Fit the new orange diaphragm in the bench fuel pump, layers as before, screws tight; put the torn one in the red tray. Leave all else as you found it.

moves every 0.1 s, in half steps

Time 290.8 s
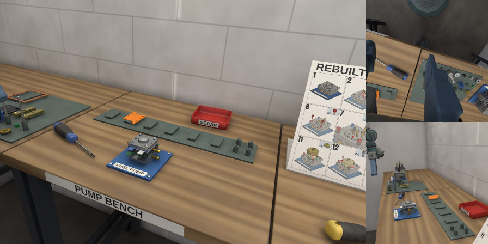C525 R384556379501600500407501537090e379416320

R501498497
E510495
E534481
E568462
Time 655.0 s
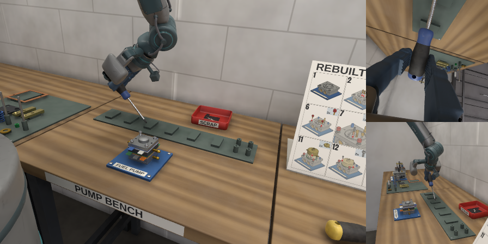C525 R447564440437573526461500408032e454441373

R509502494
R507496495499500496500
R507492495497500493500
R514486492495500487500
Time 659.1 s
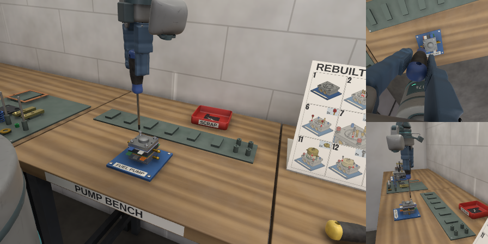C525 R479536388500600500559500419031e431410332

hold
R498500499
R498500499
hold
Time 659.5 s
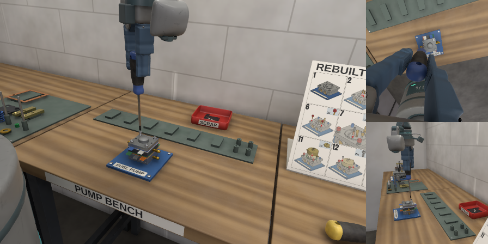C525 R480537388500600500559500419031e432410332

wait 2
R497498500
R497500500
R497502500
R498502499
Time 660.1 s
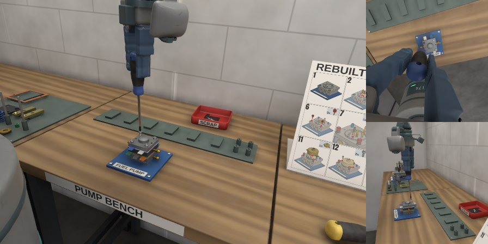C525 R480537388500600500559500419031e432410333

R498502499
hold
R500500497
R502500497
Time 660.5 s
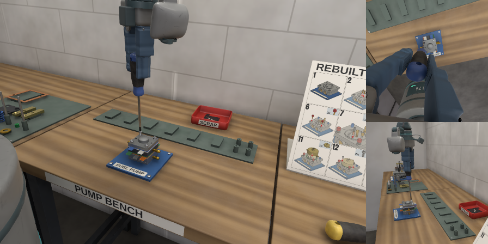C525 R480538388500600500559500419031e432410333

R505500496
R505500496500500500500
R504500498
R502500497
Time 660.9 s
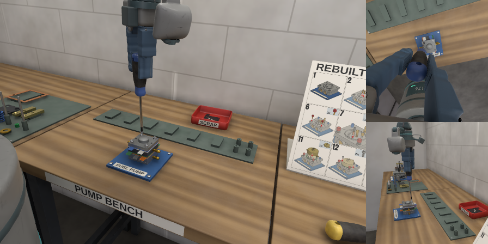C525 R481538388499600500559501419031e433411333

hold
hold
R494500498
R490498500
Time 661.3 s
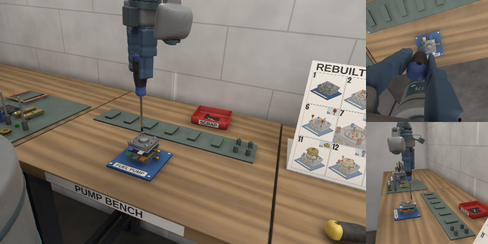C525 R481538388499600501559501419031e433411333

R490494500
R493490500
hold
R498494499
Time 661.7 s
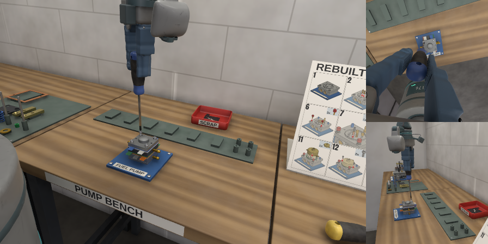C525 R480537388500600500559500419031e432410332

hold
hold
hold
R498498496
R498500496
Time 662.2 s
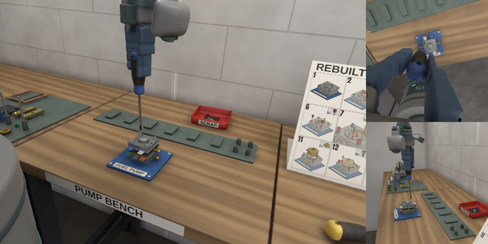C525 R480537388500600500559500419031e432410332

R500502497
R500504497
R498504499
hold
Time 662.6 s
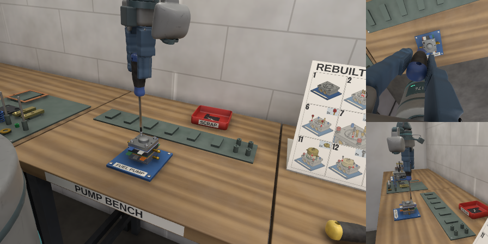C525 R480538388500600500559500419031e432410333

R501500498
R504500498
R504500498
R503500500
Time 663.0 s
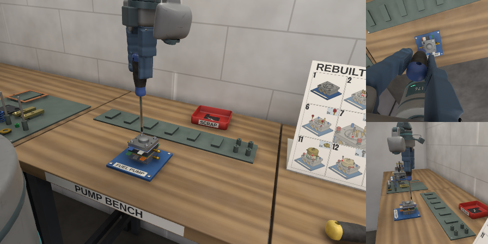C525 R481538388500600500559500419031e433411333

R504500498
R503500500
R502500501
R499500504
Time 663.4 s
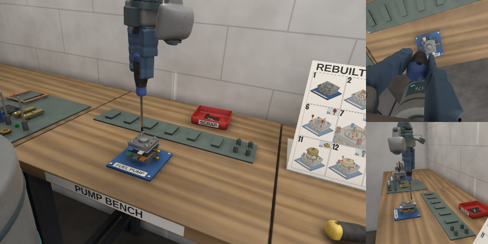C525 R482538388499600500559501419031e434411333

R494500505
R492500504
R489502502
R490502497
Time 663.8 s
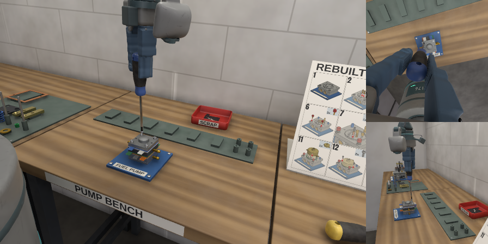C525 R481538389500600499559499419031e433411334

R489502494
R494500491
R497500488
R501500488
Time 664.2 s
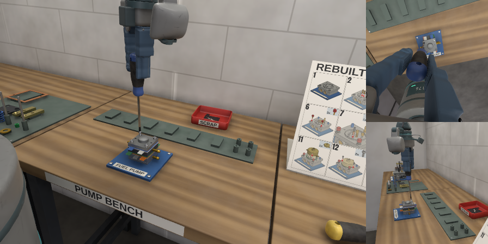C525 R480538388500600501559501419031e432410332

R504500491
R508500493
R508500496
R507500500
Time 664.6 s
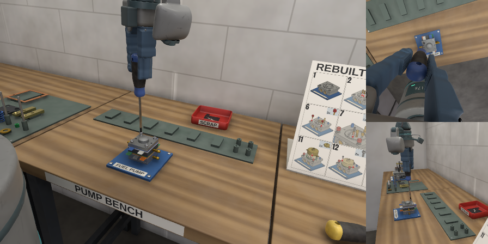C525 R481538387499600501559501419031e433410332

R505500504
R504500505
hold
hold
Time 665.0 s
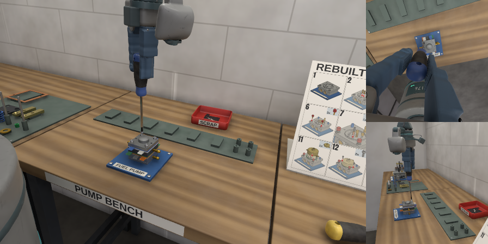C525 R482538388498600500559501419031e434411333

R497500498
R492498497
R492494497
R494490498
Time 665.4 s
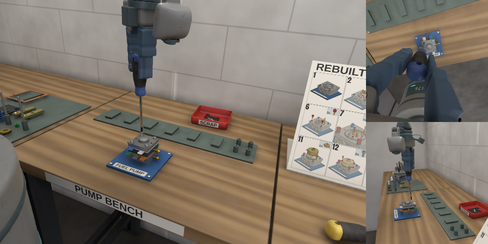C525 R481538388500600500559500419031e433411333

hold
R498494499
hold
hold
hold
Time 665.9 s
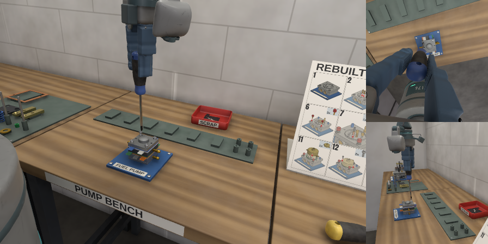C525 R481537388500600500559500419031e432410332

R496494499500510500500
R491492498500522500500
R483492500500552500500
R477494499500582500500
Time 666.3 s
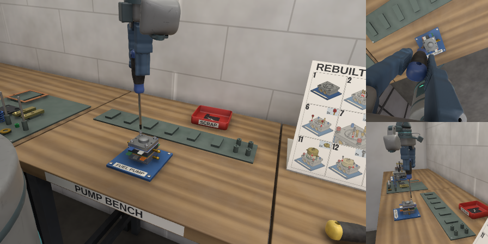C525 R479536388500600500536500407031e431410332

R474496503499598502500
R475498505499602502500
R477502509500604502500
R477504512500606500500
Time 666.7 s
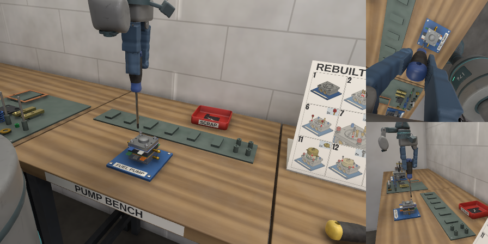C525 R474536390500600500465500406031e429410332

R479506514499608502500
R482510513499608503500
R488514514500610500500
R491516513500610500500
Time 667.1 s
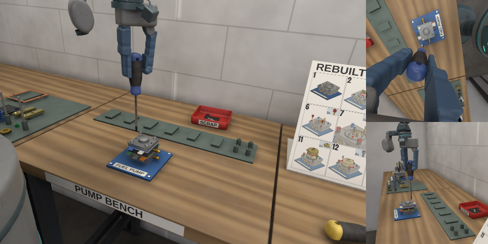C525 R471539393500600500409500458031e429410334

R493520512500608500500
R495524513501606498500
R498526512501594496500
R498524508500574496500
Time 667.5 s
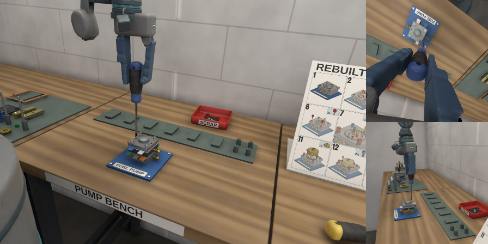C525 R471545396502600499404502526031e431412339

R498524502500544498500
R498522501500518500500
R499518498
R499512498
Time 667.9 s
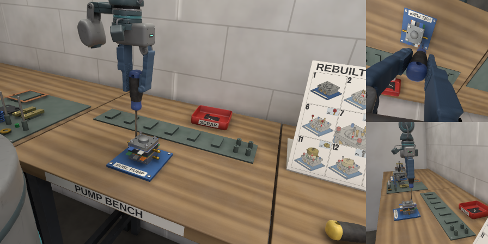C525 R471549396502600499408502539031e433414342

hold
R499502498
R499498498499502498500
hold
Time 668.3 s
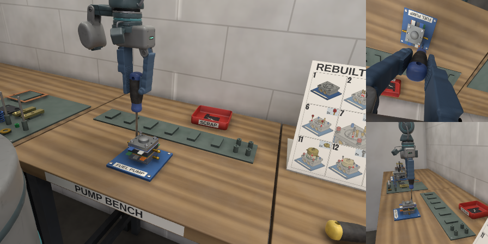C525 R471550396502600499408502539031e434414343

hold
hold
R498498496
R500498494
R501498493
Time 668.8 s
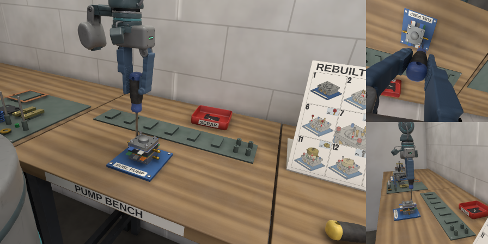C525 R471550395502600499408503540031e434414343

R501498493
R502498495
R503496497
R503496497
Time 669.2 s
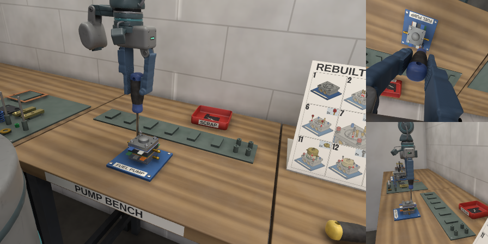C525 R472550395502600499408502540031e434414343

R503498497
R503498497
R503498497
hold
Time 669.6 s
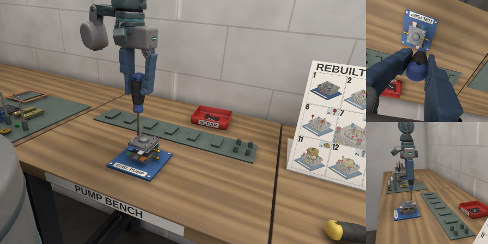C525 R472550395501600499408501540031e435414343

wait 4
R499496498
R497496499
R494492501
R491486499501498497500
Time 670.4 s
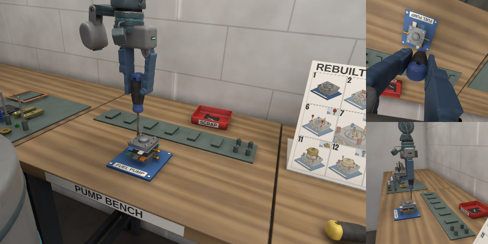C525 R472550395502600499408502540031e434414342

R491472499
R496460500502500504500
R501450497
R505450496502500504500
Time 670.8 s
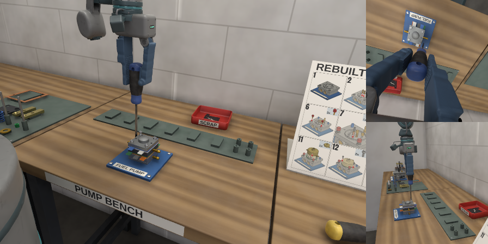C525 R471543395501600500408501539031e431412338

R506456493
R508468492501500502500
R511482491
R511492491
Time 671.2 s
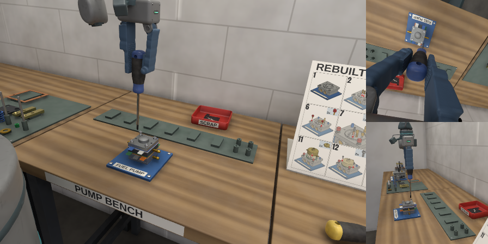C525 R473537394500600500408500539031e430410334

R508498492
hold
hold
hold
R499500498
